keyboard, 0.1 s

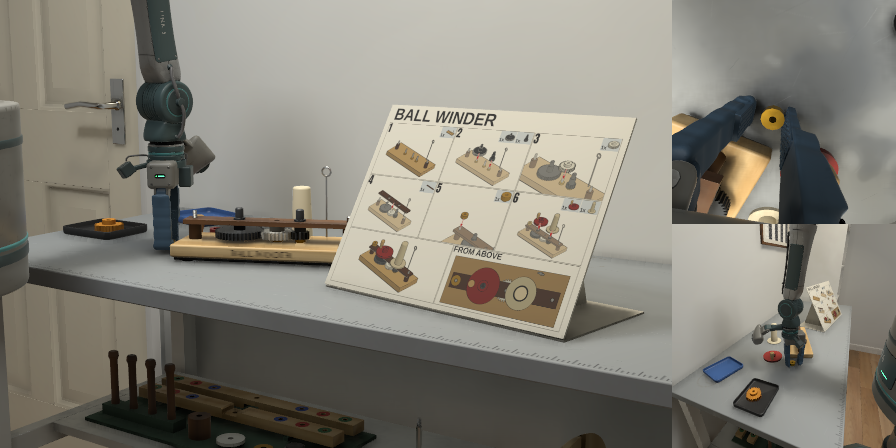R -301 354 1831, 0 100 0, 3 0 100, 36. Base. Camera 367, 0 18 98, 100 1 0

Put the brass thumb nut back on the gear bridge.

> x21
